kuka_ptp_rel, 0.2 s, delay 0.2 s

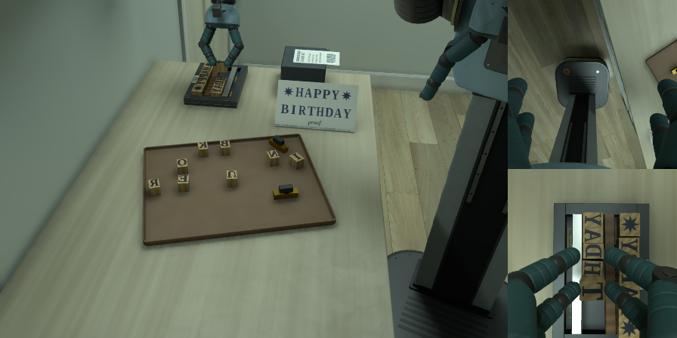R joints 50 133 -113 73 -12 64 152, 36 -684 78, 40 15 -91, 36 -93 0, 20, tips 19 -18 131, 19 18 131, -19 19 131, -19 -19 131. L joints 125 -1 -93 71 -56 98 -17, 404 -80 326, 0 0 -100, 0 -100 0, 112, tips 19 66 131, 19 -66 131, -19 -66 131, -19 66 131. Torso joints 647. Base. Camera 1010 -82 629, -70 -37 -61, -47 88 1

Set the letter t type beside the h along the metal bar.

R: PTP_REL {A1 0.14, A2 -0.02, A3 -0.27, A4 -0.08, A5 0.07, A6 -0.01, A7 -0.20}
R: GRIP(20.8)
L: PTP_REL {A1 0.00, A2 -0.05, A3 0.00, A4 -0.05, A5 0.00, A6 0.01, A7 0.00}
